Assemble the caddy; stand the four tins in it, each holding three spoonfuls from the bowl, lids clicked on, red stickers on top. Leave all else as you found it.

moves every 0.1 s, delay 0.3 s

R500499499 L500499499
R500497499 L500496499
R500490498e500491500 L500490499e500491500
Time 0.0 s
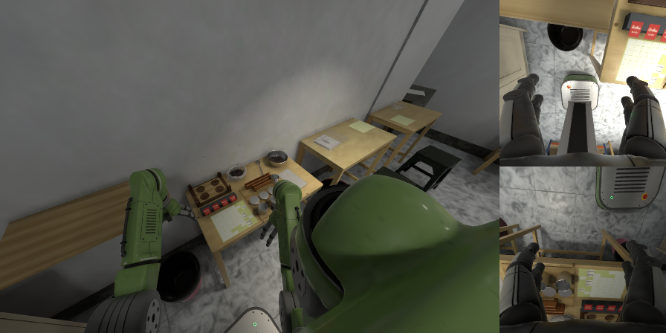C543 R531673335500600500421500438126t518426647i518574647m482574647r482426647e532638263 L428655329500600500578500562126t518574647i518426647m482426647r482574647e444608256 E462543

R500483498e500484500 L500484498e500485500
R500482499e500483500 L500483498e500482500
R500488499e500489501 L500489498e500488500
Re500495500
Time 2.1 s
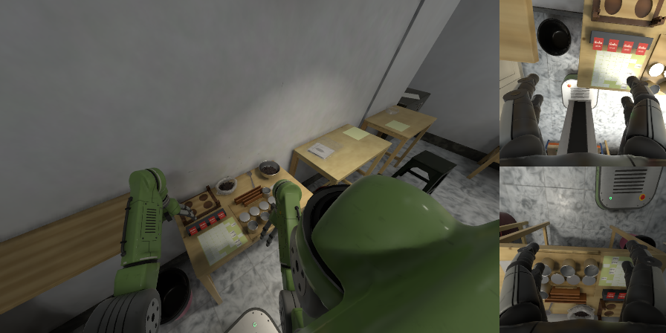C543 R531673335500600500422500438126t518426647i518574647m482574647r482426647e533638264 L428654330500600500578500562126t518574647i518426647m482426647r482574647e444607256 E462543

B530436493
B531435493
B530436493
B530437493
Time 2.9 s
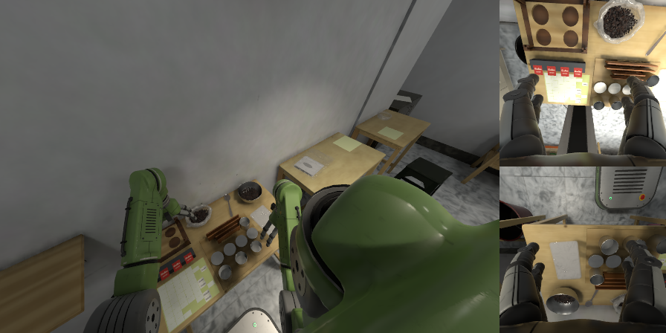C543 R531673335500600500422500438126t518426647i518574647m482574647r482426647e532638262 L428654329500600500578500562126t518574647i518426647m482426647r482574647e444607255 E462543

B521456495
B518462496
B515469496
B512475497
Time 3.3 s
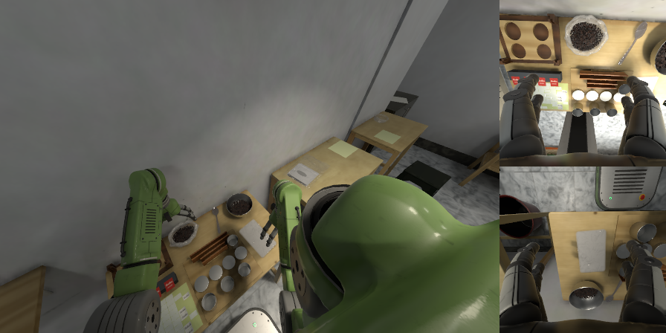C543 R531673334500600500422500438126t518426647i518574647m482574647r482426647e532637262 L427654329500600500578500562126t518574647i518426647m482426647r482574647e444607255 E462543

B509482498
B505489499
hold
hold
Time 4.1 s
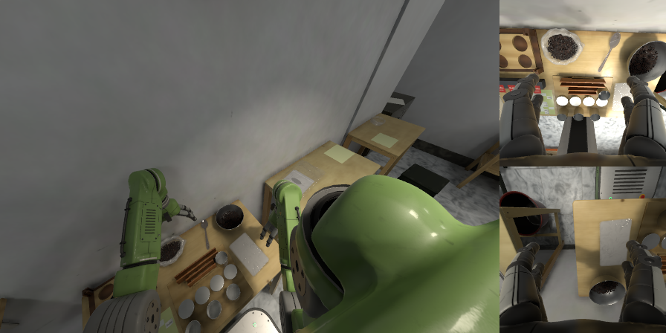C543 R531673334500600500422500438126t518426647i518574647m482574647r482426647e532637262 L427654329500600500578500562126t518574647i518426647m482426647r482574647e444607255 E462543

hold
hold
hold
hold
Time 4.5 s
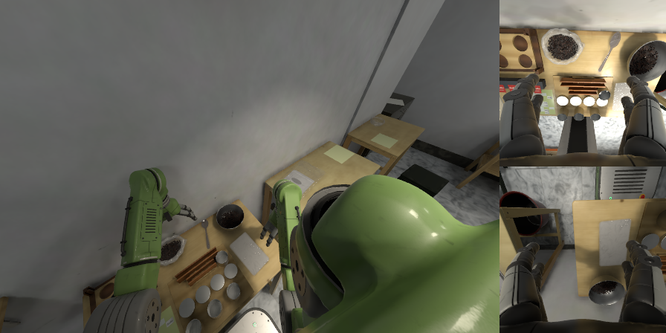C543 R531673335500600500422500438126t518426647i518574647m482574647r482426647e532638263 L428654330500600500578500562126t518574647i518426647m482426647r482574647e444607256 E462543

E512504
E538512
E572523
E601532
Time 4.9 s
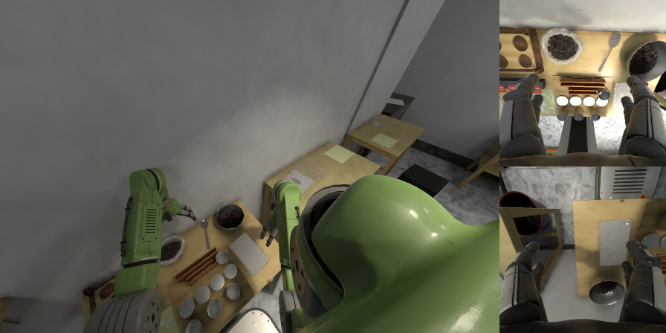C543 R531673335500600500422500438126t518426647i518574647m482574647r482426647e532638263 L428654330500600500578500562126t518574647i518426647m482426647r482574647e444607256 E462543

E615536
E610534
E586527
hold
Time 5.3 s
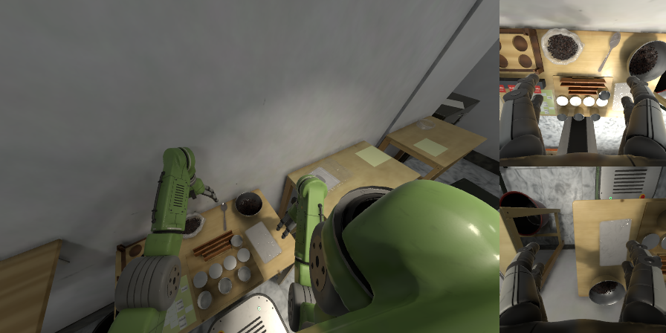C548 R555671326500600500409500458126t518426647i518574647m482574647r482426647e539636255 L453653345500600500591500542126t518574647i518426647m482426647r482574647e452606269 E475547

hold
hold
hold
hold
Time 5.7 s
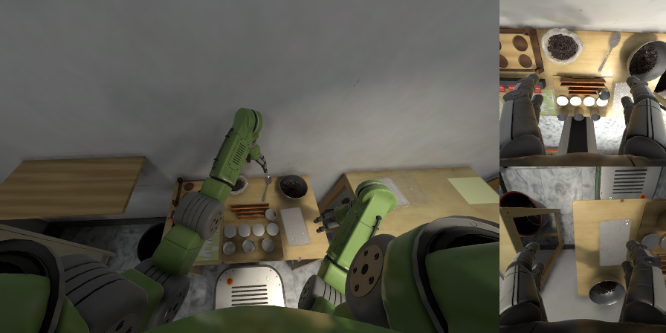C555 R588669298500600500400500497126t518426647i518574647m482574647r482426647e546634240 L502650356500600500600500503126t518574647i518426647m482426647r482574647e471603287 E498554

hold
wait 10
R499500509t500504500i500496500m500496500r500504500 L497499496499492501500t500496500i500504500m500504500r500496500
R499501520t500509500i500491500m500491500r500509500e510499513 L495499492498482502500t500490500i500510500m500510500r500490500
R499502532t500512500i500489500m500489500r500511500 L493500488497470503500t500488500i500512500m500512500r500488500
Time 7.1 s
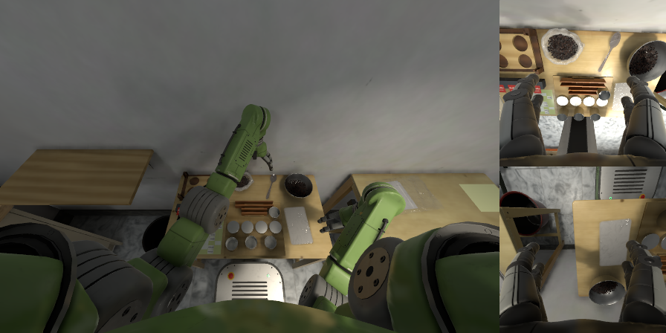C555 R590669296500600500400500500126t518426647i518574647m482574647r482426647e546633239 L505650356500600500600500500126t518574647i518426647m482426647r482574647e473603288 E500555

R500502542t500510500i500489500m500489500r500511500 L491502485497461503500t500490500i500511500m500511500r500489500
R499503549t500507500i500489500m500489500r500511500 L489510482496455504500t500493500i500511500m500511500r500489500
R499502552t500505500i500489500m500489500r500511500 L488519481495453505500t500495500i500511500m500511500r500489500e494508493
R497502553t500505500i500489500m500489500r500511500e511503524 L488533483495457504500t500495500i500511500m500511500r500489500e493513493
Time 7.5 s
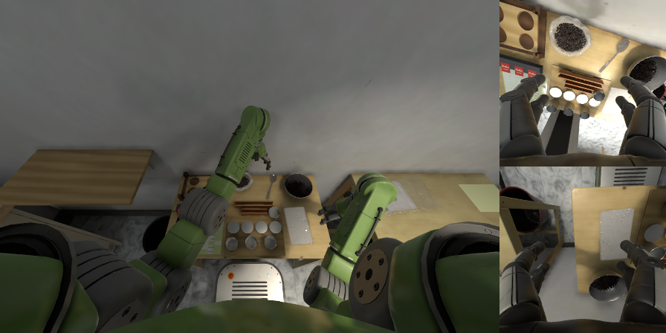C555 R590670307500600499400500500110t518437647i518563647m482563647r482437647e550634244 L503651352498600496595503532109t518563647i518437647m482437647r482563647e472604287 E500555

R493503550501501500500t500506500i500489500m500489500r500511500 L490543485496463504500t500494500i500511500m500511500r500489500
R481504538501504500500t500507499i500489495m500489495r500511495 L491548486496467503500t500493500i500511500m500511500r500489500
R471506524501506500500t500508499i500489490m500489490r500511490 L492548488497470503500t500492500i500511500m500511500r500489500
R471506512501505500500t500509499i500488485m500488485r500512485 L492546488498473503500t500491500i500512500m500512500r500488500
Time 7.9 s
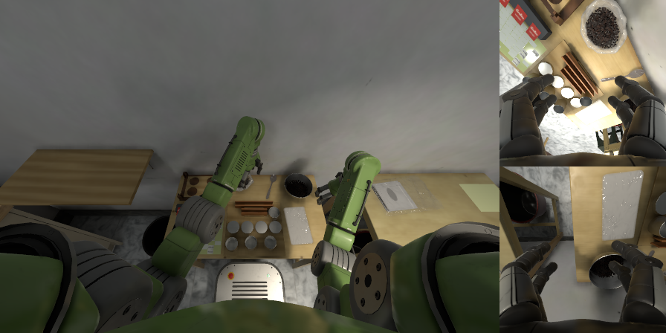C555 R589672328500600499400500500089t518445647i518550647m482550647r482450647e558634260 L499661345497599488556512582089t518555647i518450647m482450647r482550647e469608283 E500555

R478503505501504500500t500509495i500489488m500489488r500511488 L492541489498475502500t500491500i500512500m500512500r500488500
R488501500t500509492i500489493m500489493r500511493 L494532491499481501500t500491500i500512500m500512500r500488500
R496500499t500509489i500490498m500490498r500510498 L496521494500487501500t500490500i500513500m500513500r500487500
Rt500511489i500495500m500495500r500505500 L498510497t500488500i500513500m500513500r500487500
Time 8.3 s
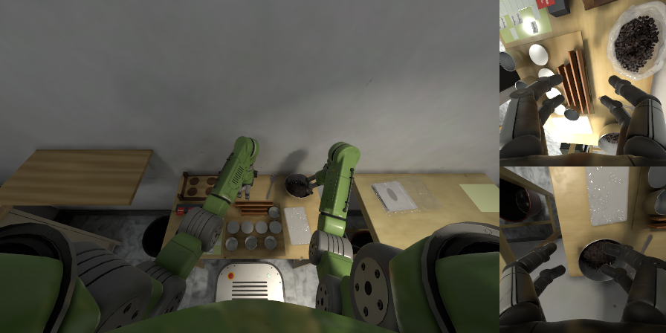C555 R579674338500600499400500507063t518455646i518534635m482534635r482466635e558634268 L496681340498598482516518597065t518545647i518464647m482464647r482536647e467621280 E500555

Rt500510493i500495500m500495500r500505500 L499503499500498500500t500488500i500513500m500513500r500487500
Rt500508496i500495500m500495500r500505500 Lt500487500i500506500m500506500r500494500
Rt500507499 Lt500487500i500505500m500505500r500495500
Rt500506500 Lt500496499i500503499m500503499r500497499
